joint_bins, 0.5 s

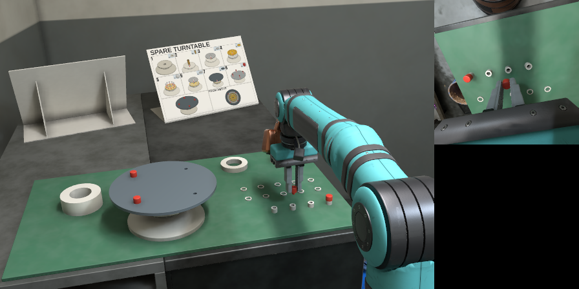R joints 14 3 93 0 83 -5, 675 -153 68, 0 0 -100, 15 99 0, 15. Camera -316 416 701, 86 -31 -41, -37 -93 -5

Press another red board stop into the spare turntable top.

96 143 93 128 147 160 1
